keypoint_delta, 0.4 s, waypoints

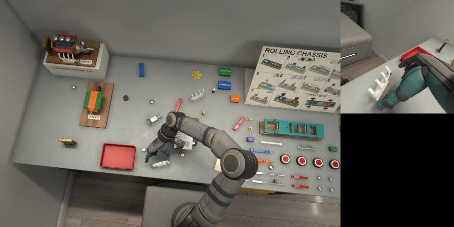R -53 1104 161, 12 88 -45, -97 0 -25, 59, tips 12 -9 103, 13 88 104, 5 36 63. Base. Camera 1153, 0 95 31, 100 0 0

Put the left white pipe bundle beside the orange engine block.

R504533482504500501495500499t500499500i500501500m500500500 B500500500
